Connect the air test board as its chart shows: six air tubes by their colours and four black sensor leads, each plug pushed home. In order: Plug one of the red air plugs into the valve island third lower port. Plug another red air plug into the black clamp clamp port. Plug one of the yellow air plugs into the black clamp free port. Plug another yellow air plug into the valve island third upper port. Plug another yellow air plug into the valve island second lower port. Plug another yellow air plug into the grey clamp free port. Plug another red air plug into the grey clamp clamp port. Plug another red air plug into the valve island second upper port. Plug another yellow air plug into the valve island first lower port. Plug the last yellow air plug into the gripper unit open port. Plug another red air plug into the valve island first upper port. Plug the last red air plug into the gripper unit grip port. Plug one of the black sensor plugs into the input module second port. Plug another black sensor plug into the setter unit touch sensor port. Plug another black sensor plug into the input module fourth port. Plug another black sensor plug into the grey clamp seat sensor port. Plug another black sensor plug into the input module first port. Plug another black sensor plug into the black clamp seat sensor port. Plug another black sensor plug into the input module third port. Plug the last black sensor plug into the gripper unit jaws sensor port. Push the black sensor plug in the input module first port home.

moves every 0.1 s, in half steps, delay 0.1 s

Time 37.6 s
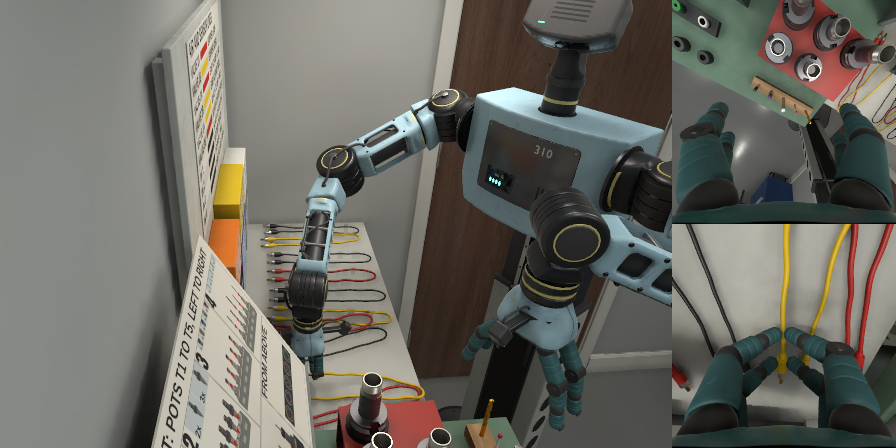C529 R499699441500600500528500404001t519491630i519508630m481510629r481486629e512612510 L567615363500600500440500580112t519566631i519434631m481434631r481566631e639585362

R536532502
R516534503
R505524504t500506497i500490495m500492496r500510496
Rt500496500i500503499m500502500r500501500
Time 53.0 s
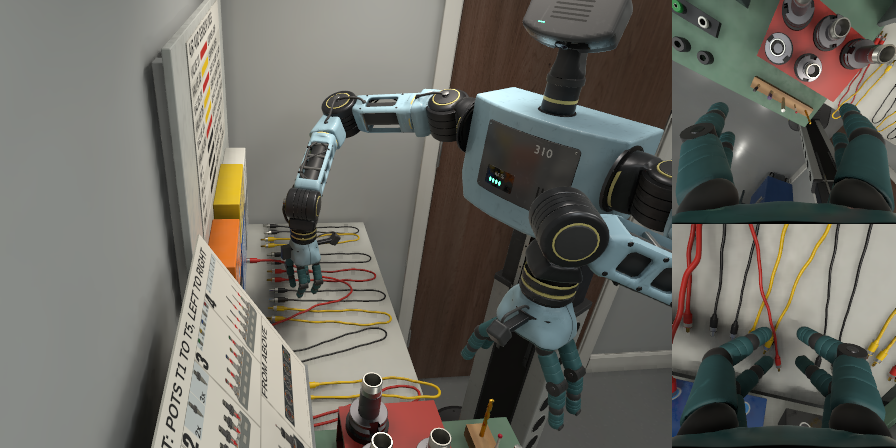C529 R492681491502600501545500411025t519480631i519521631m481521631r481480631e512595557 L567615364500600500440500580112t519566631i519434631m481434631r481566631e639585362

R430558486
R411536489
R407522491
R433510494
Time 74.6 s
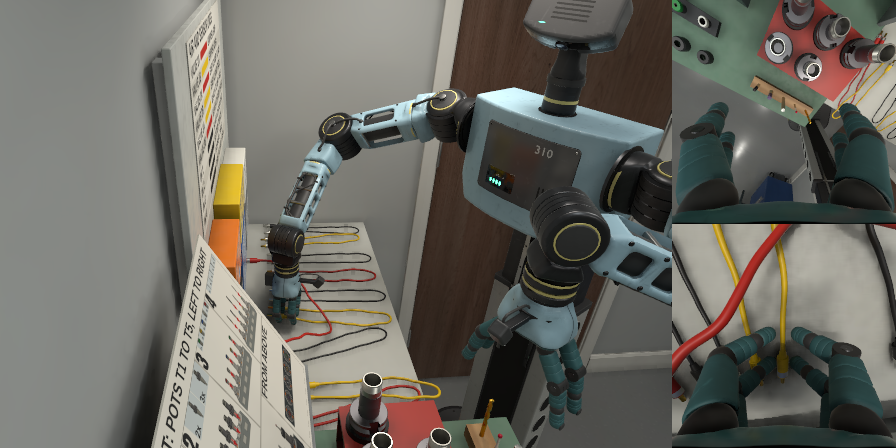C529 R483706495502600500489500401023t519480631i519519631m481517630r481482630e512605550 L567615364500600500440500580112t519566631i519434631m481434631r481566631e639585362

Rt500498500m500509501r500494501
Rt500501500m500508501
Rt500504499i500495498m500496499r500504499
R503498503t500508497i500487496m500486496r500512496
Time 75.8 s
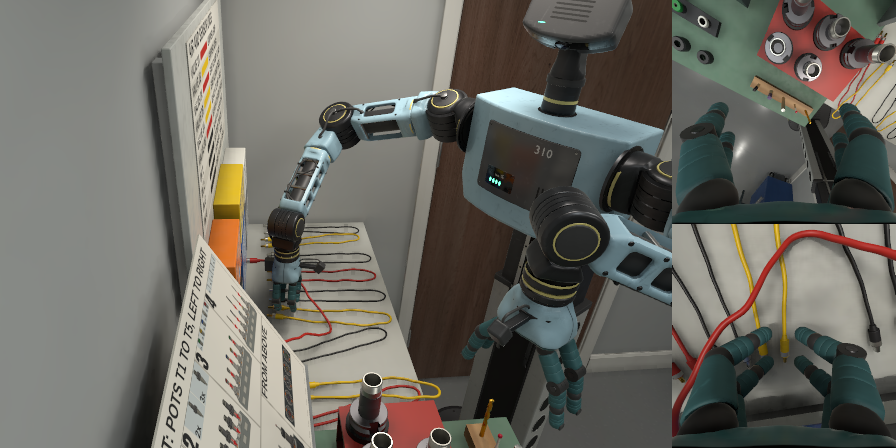C529 R482695495502600500489500401023t519480631i519520631m481520631r481480631e512600554 L567615364500600500440500580112t519566631i519434631m481434631r481566631e639585362

hold
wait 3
R504500501
hold
hold
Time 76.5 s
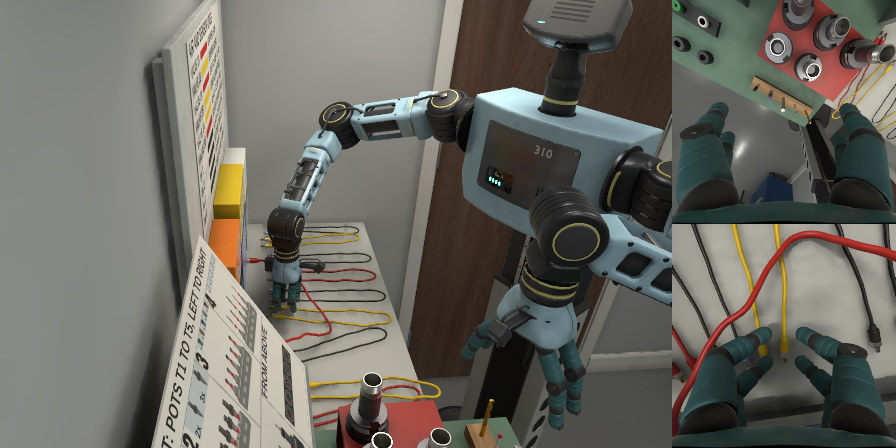C529 R483695495502600500489500401024t519480631i519520631m481520631r481479631e512600554 L567615364500600500440500580112t519566631i519434631m481434631r481566631e639585362

hold
R503520497
R504542493500498500500
R504552493
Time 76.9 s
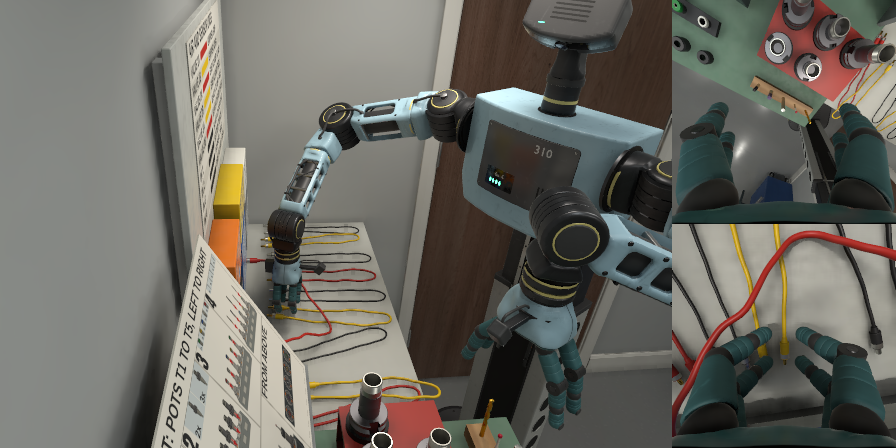C529 R483698495502600500489500401024t519480631i519520631m481520631r481479631e511601552 L567615364500600500440500580112t519566631i519434631m481434631r481566631e639585362

R504550495
R504542498500498503500
R503534500t500505500i500496500m500495500r500505500
R503522503
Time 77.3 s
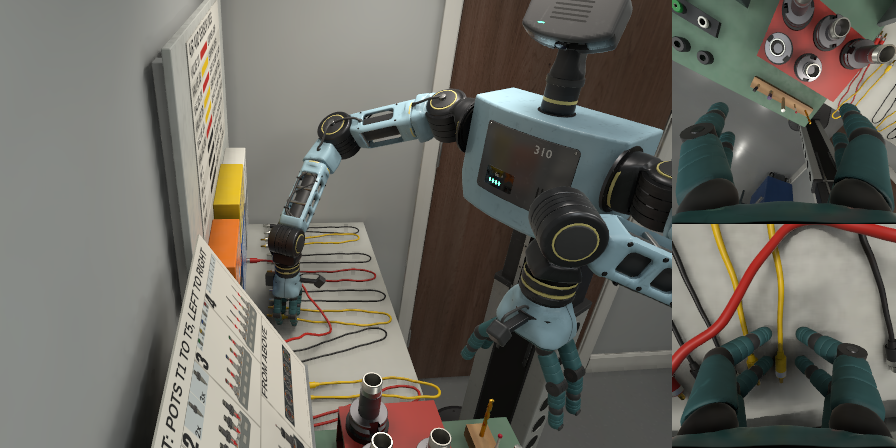C529 R483705494502600500490500400024t519480631i519520631m481520631r481479631e511605549 L567615364500600500440500580112t519566631i519434631m481434631r481566631e639585362

R503516505t500505500r500510500
Rt500506500i500496500m500495500r500505500
Ri500496500m500495500r500505500
Rt500505500r500505500
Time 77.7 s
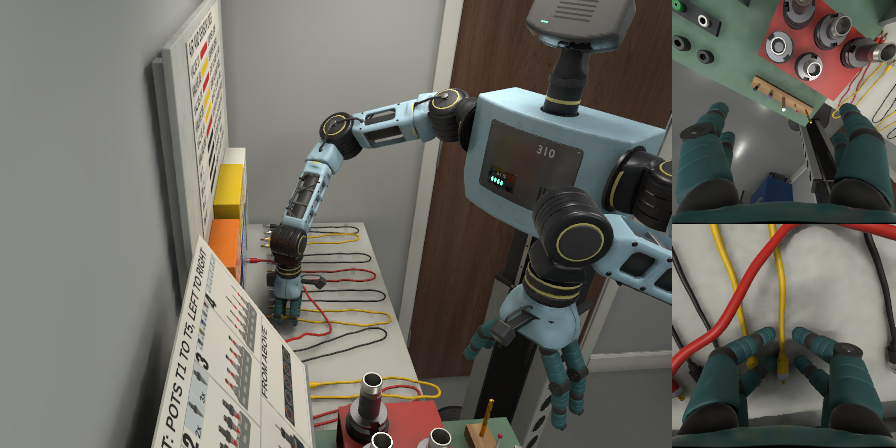C529 R483705494500600500491500400014t519485631i519515631m481519631r481484631e511605549 L567615364500600500440500580112t519566631i519434631m481434631r481566631e639585362

Ri500496501
R502514504m500494500
R502510504t500506500i500496501r500505500
R502504504t500506500i500494500m500499500r500506500
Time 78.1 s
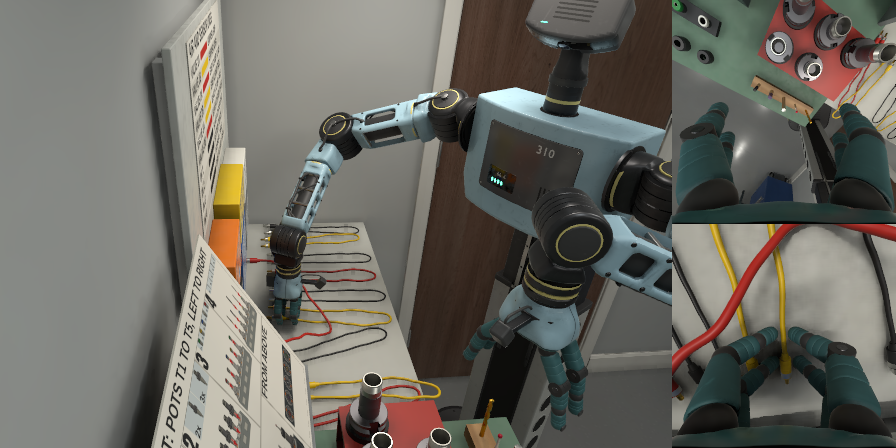C529 R483705494501600500491500400008t519487632i519511631m481518631r481487631e511605549 L567615363500600500440500580112t519566631i519434631m481434631r481566631e639585362

R502496507t500506500i500494500
R502482507t500506499i500493499r500501499
R502470504t500507499i500492499r500500499
R502470501t500508498i500496498
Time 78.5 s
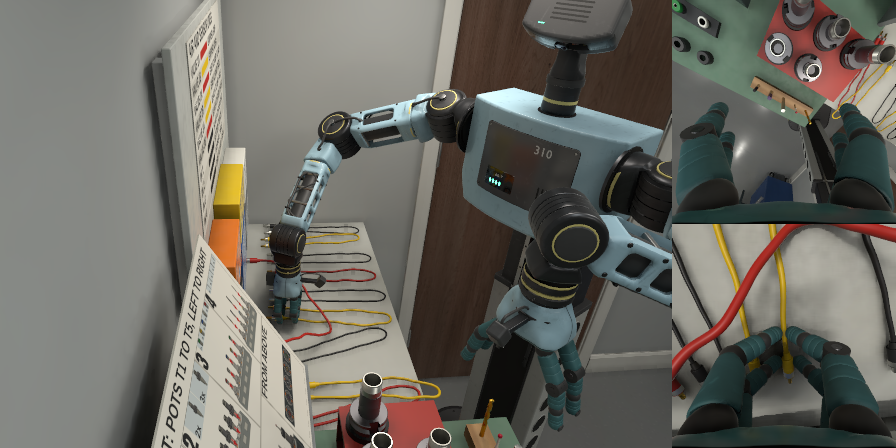C529 R483704495501600500490500400002t519491632i519509633m481518632r481490632e512605550 L566615364500600500440500580112t519566631i519434631m481434631r481566631e639585362

Rt500507496i500490495m500491497r500509497
Rt500512494i500481491m500483494r500517494
Rt500515491i500475487m500479491r500521490
Rt500512495i500482492m500488495r500513495
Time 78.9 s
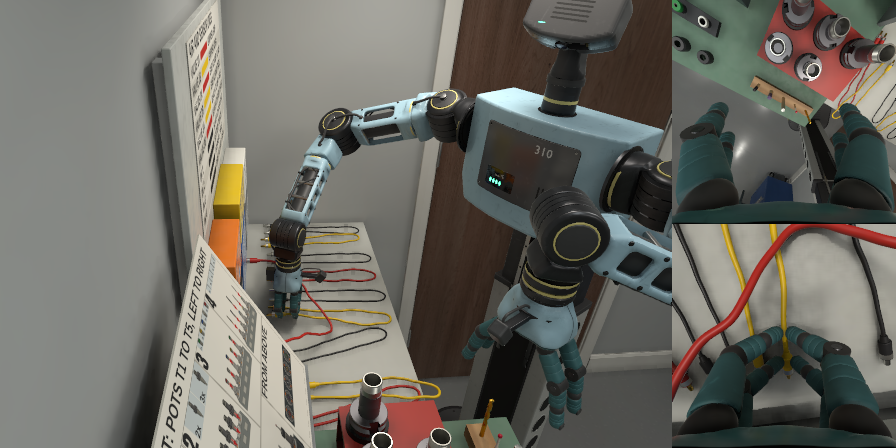C529 R483701495501600500490500400001t519492632i519509632m481514630r481494630e512603551 L567615364500600500440500580112t519566631i519434631m481434631r481566631e639585362

Rt500509496i500487495m500497499r500503499
hold
Rt500510496i500486494m500496499r500504498
Rt500511495i500485493m500494498r500506497
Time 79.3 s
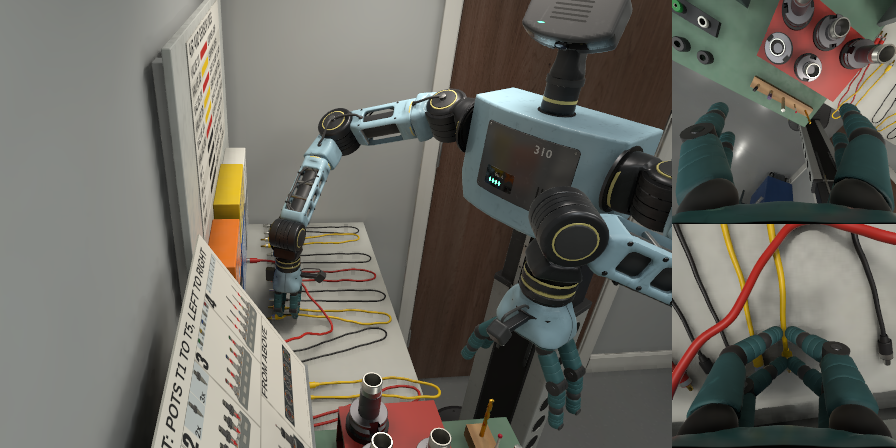C529 R483701495501600500490500400001t519492632i519509633m481510629r481497629e512603551 L567615364500600500440500580112t519566631i519434631m481434631r481566631e639585362

R502500501i500484493
R502506501t500508496i500488494m500495498r500503498
R502512501t500502498i500496497m500499500r500497500
R502514501t500489499i500510499m500510502r500483502
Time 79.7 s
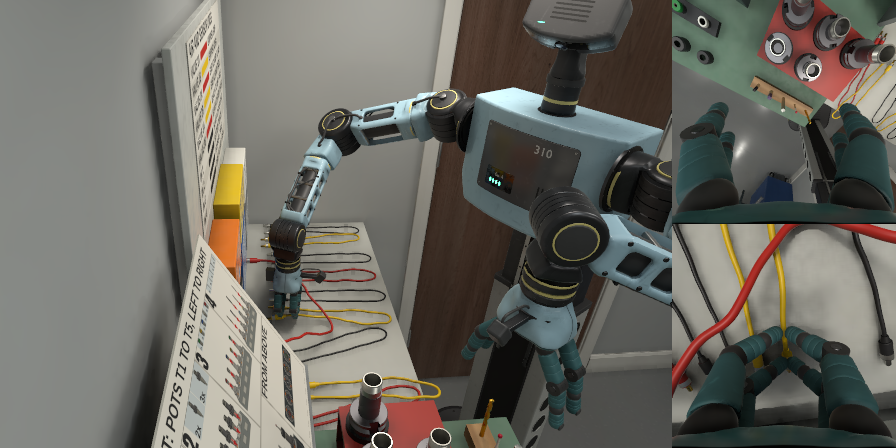C529 R483702495501600500490500400001t519491632i519509632m481510629r481497629e512603551 L567615364500600500440500580112t519566631i519434631m481434631r481566631e639585362

R502510501t500487499i500512499r500483502
R502506501t500487499i500513499m500511501
R503500500t500495500i500507500
R503484500m500502500r500497500
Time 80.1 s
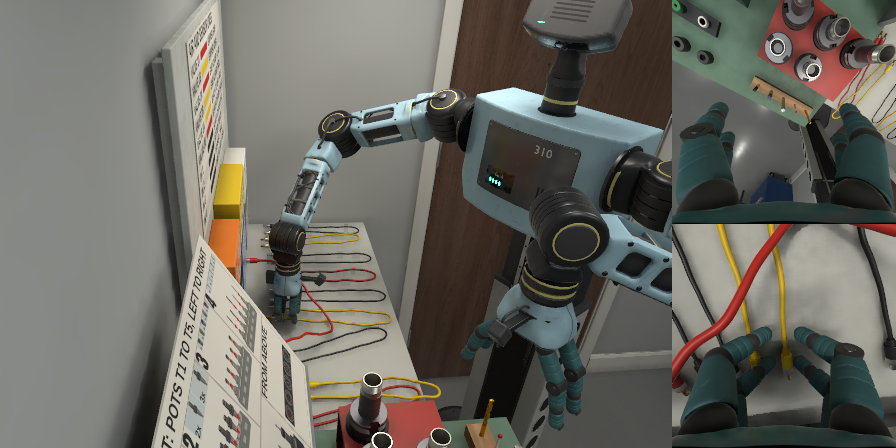C529 R483704495501600500490500400025t519479631i519520631m481519631r481482631e512604550 L567615364500600500440500580112t519566631i519434631m481434631r481566631e639585362

R502466501
R502454501
R502454501
R502466501
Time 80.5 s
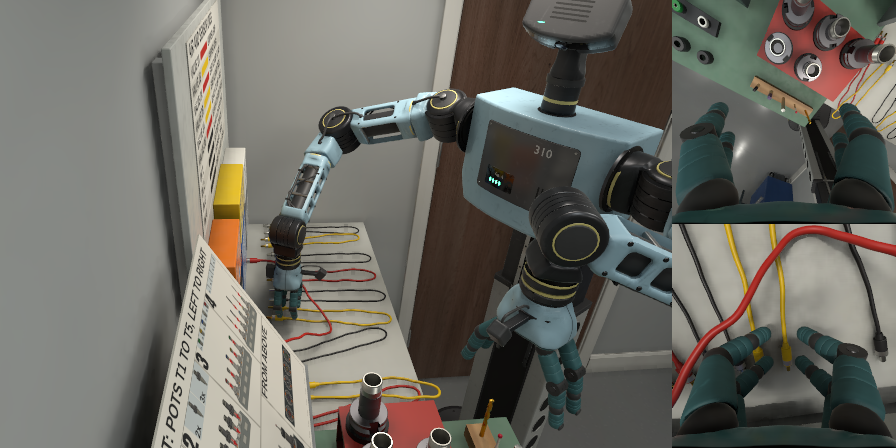C529 R483698495501600500490500400026t519479631i519521631m481520631r481480631e512602552 L567615364500600500440500580112t519566631i519434631m481434631r481566631e639585362

hold
hold
hold
hold
R500520500500492500500
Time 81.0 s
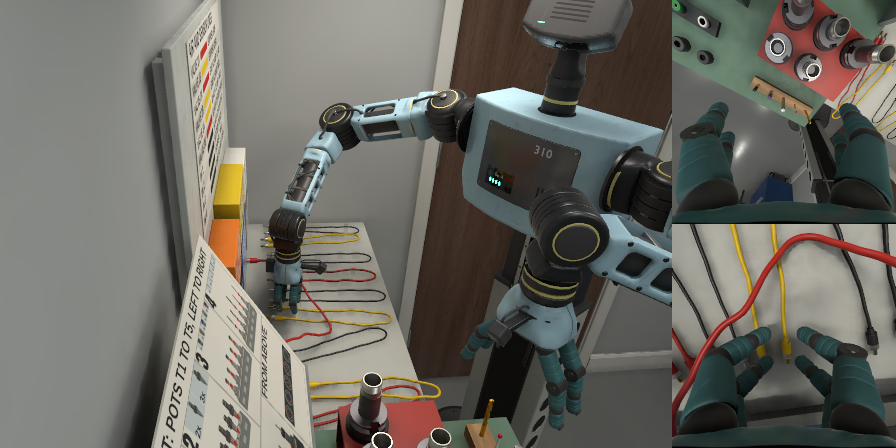C529 R483695495501600500490500400026t519479631i519521631m481520631r481480631e512600554 L567615364500600500440500580112t519566631i519434631m481434631r481566631e639585362

R497540497500484500500
R497548497500482500500
R497546497500486500500
R500540500e497514476
